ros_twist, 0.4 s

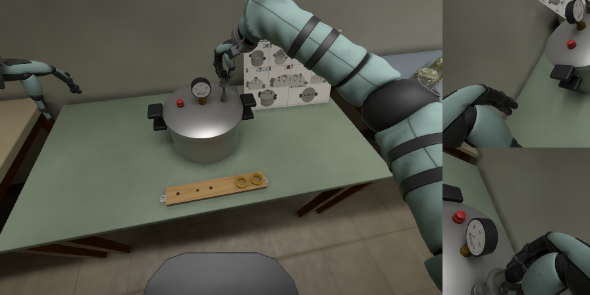R 628 -10 278, 0 0 -100, 77 64 0, 13, tips 12 26 104, 18 54 105, 3 51 104. L 475 360 313, 0 0 -100, -98 17 0, 76, tips 13 5 105, 18 -84 105, 3 -84 105. Base. Head 0 45. Camera 162 1 576, 57 0 -82, 0 -100 0

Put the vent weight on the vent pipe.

right_twist: {linear: {x: -0.001, y: -0.002, z: -0.035}, angular: {x: 0.02, y: -0.13, z: -0.01}}
right_gripper: {position: 0.000}
right_thumb: {thumb_x: 0.000, thumb_y: 0.000, thumb_z: 0.000}
right_index: {index_x: 0.000, index_y: 0.000, index_z: 0.000}
right_middle: {middle_x: 0.000, middle_y: 0.000, middle_z: 0.000}
left_twist: {linear: {x: 0.000, y: 0.000, z: 0.000}, angular: {x: 0.00, y: 0.00, z: 0.00}}
left_gripper: {position: 0.077}
left_thumb: {thumb_x: 0.000, thumb_y: 0.000, thumb_z: 0.000}
left_index: {index_x: 0.000, index_y: 0.000, index_z: 0.000}
left_middle: {middle_x: 0.000, middle_y: 0.000, middle_z: 0.000}
cmd_vel: {linear: {x: 0.000, y: 0.000}, angular: {z: 0.000}}
head: {pan: 0.00, tilt: 0.00}
